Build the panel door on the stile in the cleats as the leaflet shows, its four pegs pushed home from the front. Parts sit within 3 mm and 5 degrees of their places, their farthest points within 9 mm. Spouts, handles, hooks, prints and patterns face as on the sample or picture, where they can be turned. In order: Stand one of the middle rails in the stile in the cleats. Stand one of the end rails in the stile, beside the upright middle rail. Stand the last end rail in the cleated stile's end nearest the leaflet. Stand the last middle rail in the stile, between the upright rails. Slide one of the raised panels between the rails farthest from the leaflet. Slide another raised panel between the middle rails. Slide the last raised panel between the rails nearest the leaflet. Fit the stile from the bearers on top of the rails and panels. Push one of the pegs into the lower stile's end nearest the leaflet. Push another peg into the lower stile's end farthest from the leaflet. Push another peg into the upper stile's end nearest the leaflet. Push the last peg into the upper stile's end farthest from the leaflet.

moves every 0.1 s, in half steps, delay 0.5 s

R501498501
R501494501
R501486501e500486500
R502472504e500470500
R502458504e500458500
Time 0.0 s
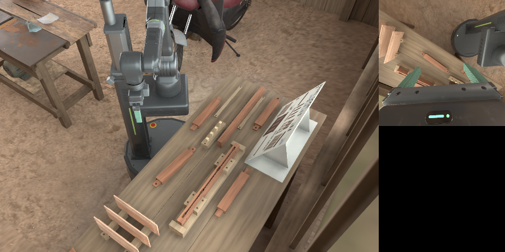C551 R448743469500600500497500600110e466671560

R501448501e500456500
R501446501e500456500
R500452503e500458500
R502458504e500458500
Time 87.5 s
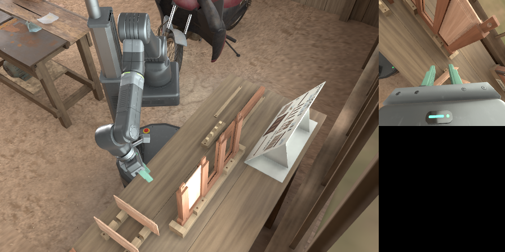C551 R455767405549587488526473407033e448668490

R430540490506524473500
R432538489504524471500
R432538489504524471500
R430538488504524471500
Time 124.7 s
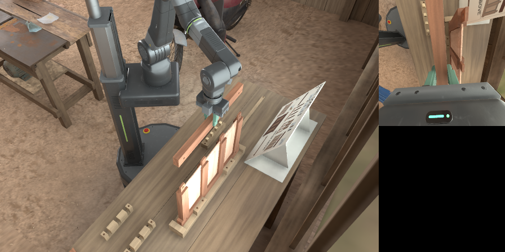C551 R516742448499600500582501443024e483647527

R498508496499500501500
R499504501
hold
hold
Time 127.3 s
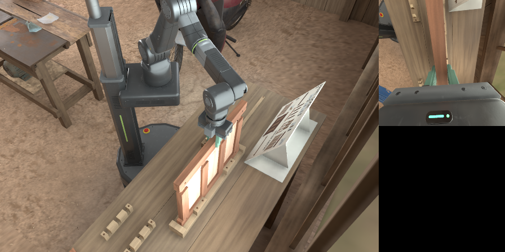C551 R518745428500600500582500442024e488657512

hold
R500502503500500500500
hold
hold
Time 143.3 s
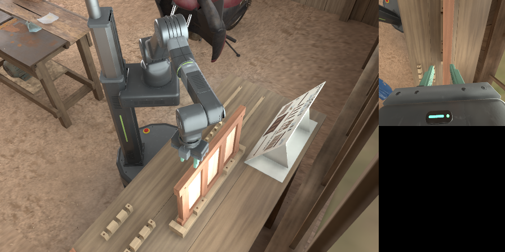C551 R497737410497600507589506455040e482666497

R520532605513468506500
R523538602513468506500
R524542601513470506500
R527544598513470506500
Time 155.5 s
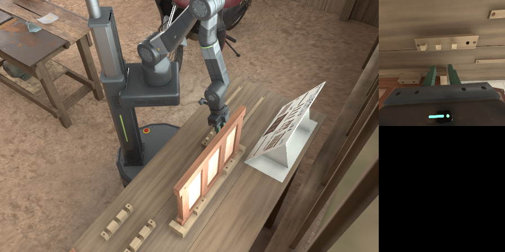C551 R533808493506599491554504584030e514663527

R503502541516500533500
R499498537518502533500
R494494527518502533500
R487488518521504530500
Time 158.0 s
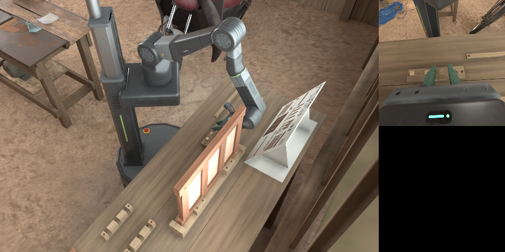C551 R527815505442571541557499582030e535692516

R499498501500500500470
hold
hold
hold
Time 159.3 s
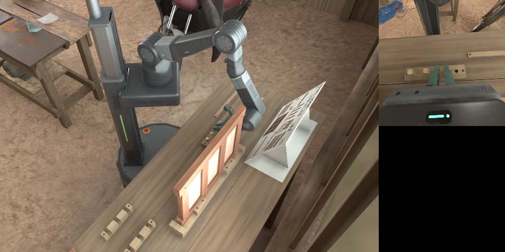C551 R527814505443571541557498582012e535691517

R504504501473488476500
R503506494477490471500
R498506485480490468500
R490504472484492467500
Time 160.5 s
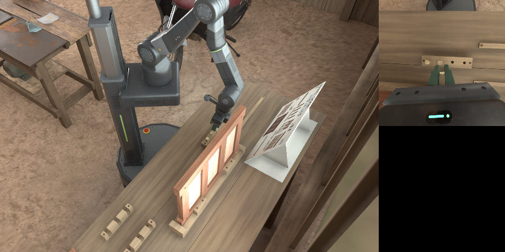C551 R522806492485599506548502588012e513664523

R438484414488506478500
R442484412486506479500
R446486408485506478500
R452488404483504477500
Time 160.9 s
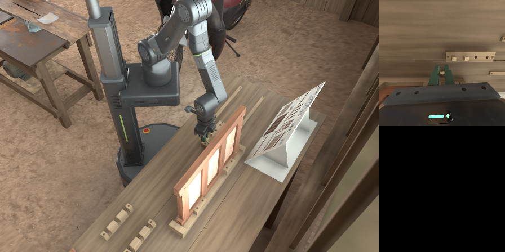C551 R508803471507600498551498586012e497661512

R457490401482504475500
R463494398482504475500
R463502398482502475500
R462512400481502477500
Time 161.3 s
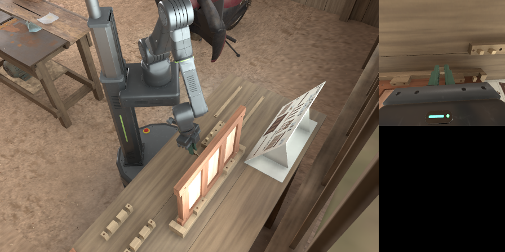C551 R497800454521597489554498584012e483661504

R462524405482502478500
R462534411483502477500
R459544414485502478500
R464550424485502481500
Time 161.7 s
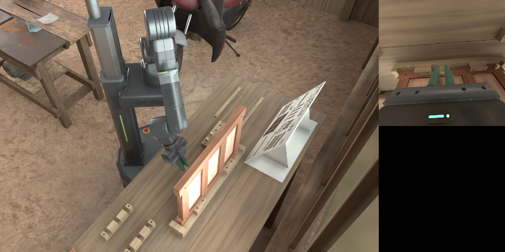C551 R488799431538589476556499583012e470666494

R474550436487502485500
R489540452491502489500
R501524469495500493500
R509512484497500497500
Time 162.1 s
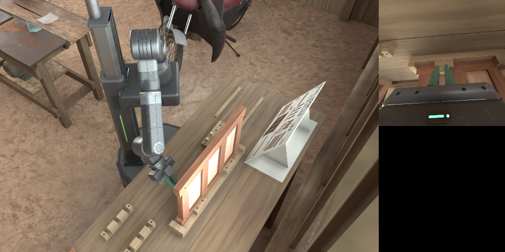C551 R479807411551579465557499582012e457679480

R510504492
R507500498
hold
hold
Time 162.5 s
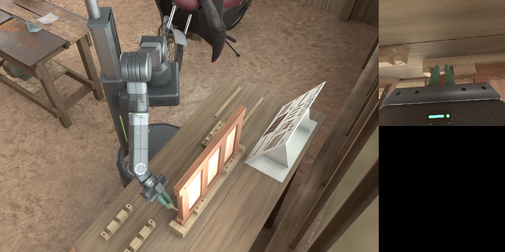C551 R476815400558571460558500582012e451692472

hold
hold
hold
R503500503
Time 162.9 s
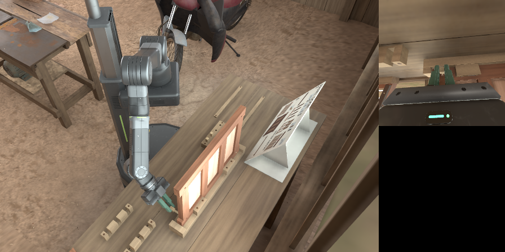C551 R477816399558571459558500582012e452693472

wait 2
R501498501
hold
R504496498499500499500
R508492491
R511490488
R512492490
R514496491499500499500
R517498491497500497500
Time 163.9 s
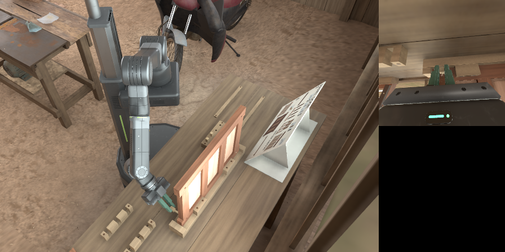C551 R478816398558571459558500582012e452694472

R521498486
R525498485
R526496483
R530496482497500497500
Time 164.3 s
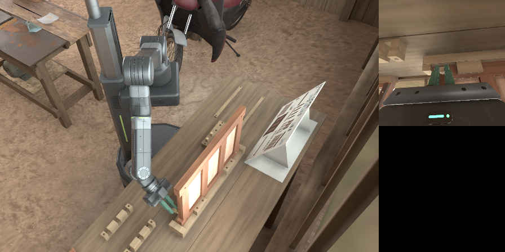C551 R480815396558570459558500582012e453694471

R532496480
R530496482
R530496482
R530496482496500496500
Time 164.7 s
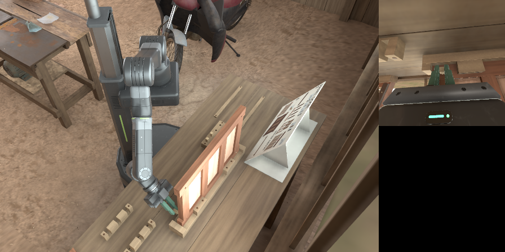C551 R481815395558570459558500582012e455695471

R526496483
R522496488
R518496489
R510498495499500499500
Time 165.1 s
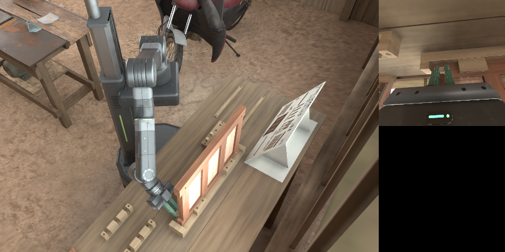C551 R484815393558570459558500582012e457696470

R504498498500500500500
R501498501
R503498503
hold
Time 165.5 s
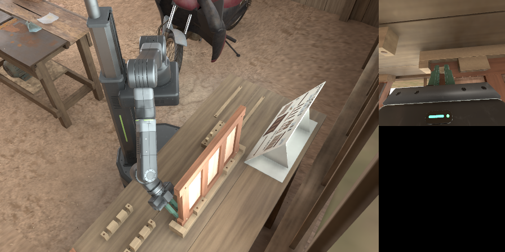C551 R485815392559570459558500582012e457696470

hold
R503498503499500501518
hold
hold
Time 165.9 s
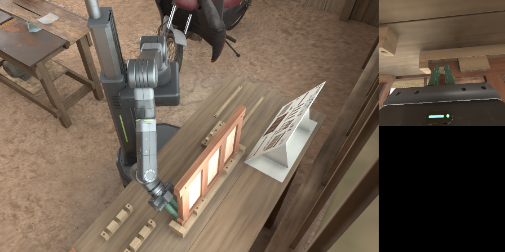C551 R485815392559570459558500582012e457696470

hold
R493490507
R479474516
R472458534502496504500
R475452553502492513500
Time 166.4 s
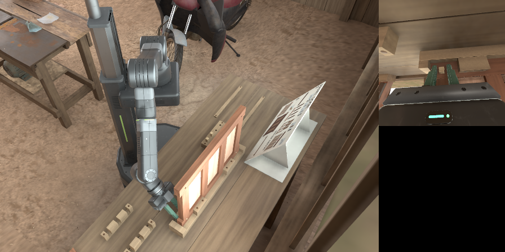C551 R485815392558570458558501582030e457695470

R490458567502488521500
R507470572503482530500
R517482573503478532500
R522486571502478534500
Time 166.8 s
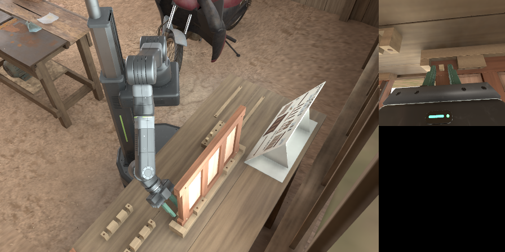C551 R481810396558571459557501582030e455690473

R523488570502478534500
R523486567500478533500
R523488567500476533500
R523490567500476533500
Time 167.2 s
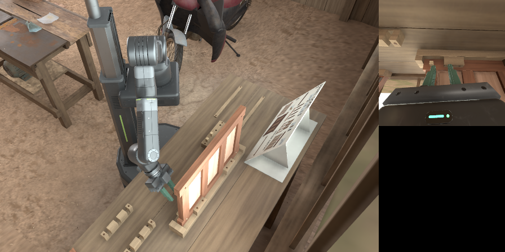C551 R481803410548581467546509588030e460677482

R526492567501476531500
R527492565500474530500
R528494567500474530500
R531496567500474530500
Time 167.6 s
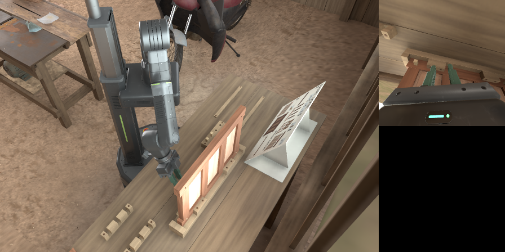C551 R486800425532591474527518595030e471668491

R533496565501474528500
R531498564501474528500
R533498562500474530500
R533500562498472528500
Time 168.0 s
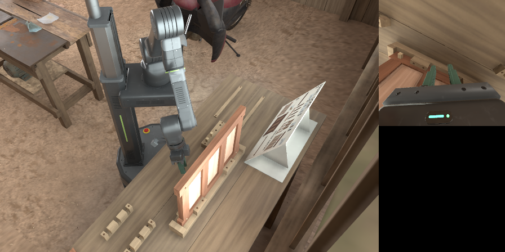C551 R491799439515596478504521598030e481663500

R533500562498472528500
R531502561497474530500
R531502558496474529500
R531502558494474527500
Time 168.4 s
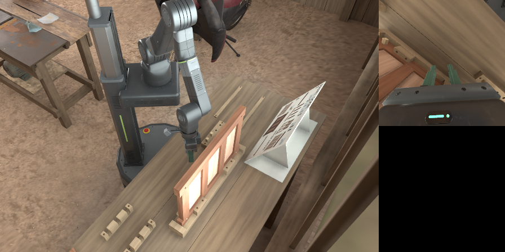C551 R500799454496598480478519596030e491661508

R531502558493474526500
R531504558491474527500
R529506557490474526500
R529506557490474526500
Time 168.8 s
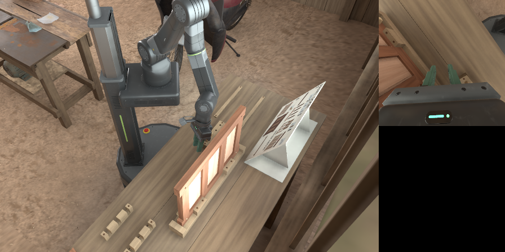C551 R506799465481595476458514590030e502661515

R529506557488472525500
R528508555488472525500
R525512553487474523500
R522516547487478520500
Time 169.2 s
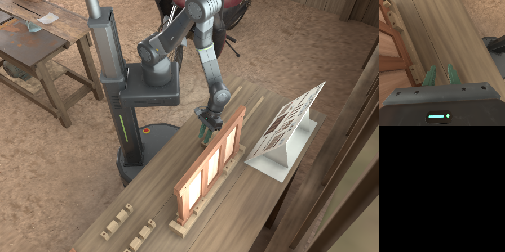C551 R513800477468588465439510579030e513663524

R517520535489482515500
R508524521493490507500
R502522510497496503500
R499514504499498501500
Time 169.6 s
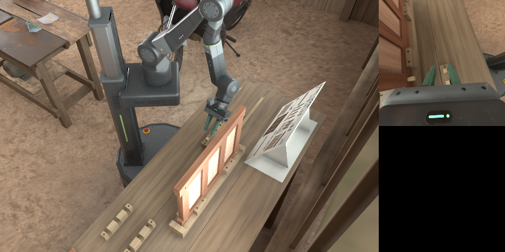C551 R519802489461577450423503564030e526669534

hold
R499500501
hold
hold
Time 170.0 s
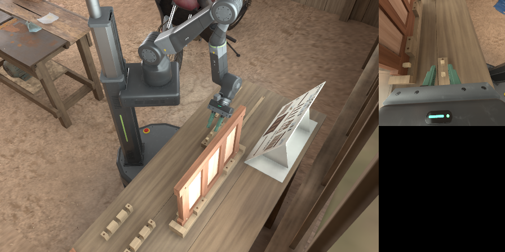C551 R522807494460571442418501557030e534676538

hold
hold
hold
R494498500
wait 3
R499520501
R497540503500502500500
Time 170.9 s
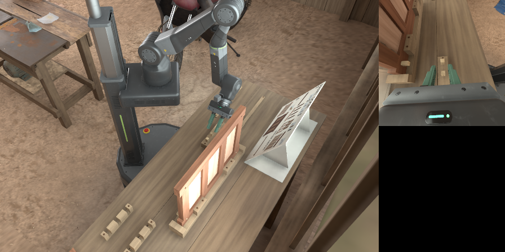C551 R522808494461571442418501557030e535677538

R499540501
R500528503
R500516503
R499508501
